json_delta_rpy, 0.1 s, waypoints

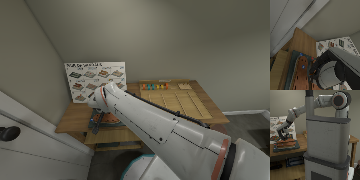R 93 543 901, 27 7 -96, -30 96 -1, 0, tips 21 57 176, 34 79 178, 9 75 177, -15 61 79, -32 60 72. Base. Head 43 46. Camera -2 213 1389, 51 47 -72, 68 -73 0

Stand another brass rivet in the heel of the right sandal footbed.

{"arm": {"position": {"x": -52.4, "y": 17.5, "z": -2.9}, "rotation": {"roll": 0.4, "pitch": 0.5, "yaw": 0.2}, "grip": 0.01, "thumb": {"thumb_x": 1.7, "thumb_y": 6.2, "thumb_z": -1.7}, "index": {"index_x": -1.5, "index_y": -5.8, "index_z": -2.1}, "middle": {"middle_x": 0.0, "middle_y": -0.1, "middle_z": 0.8}, "ring": {"ring_x": -0.3, "ring_y": 0.4, "ring_z": -0.2}, "little": {"little_x": 0.6, "little_y": -0.1, "little_z": -0.2}}, "base": {"forward": 0.0, "left": -0.2, "turn_left": 0.0}, "head": {"pan": -0.3, "tilt": 0.0}}
